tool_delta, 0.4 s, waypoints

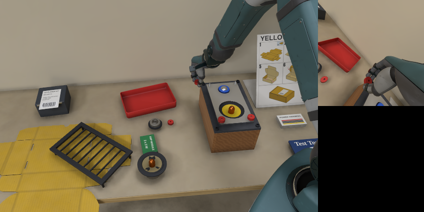R 124 657 816, 0 100 0, -26 0 96, 16, tips 15 31 124, 23 62 125, 7 62 125. Base. Camera 839, -2 69 72, 100 3 0

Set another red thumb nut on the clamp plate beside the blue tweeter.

R383502501500500523486t501508498i499496499m500495498 B500500500
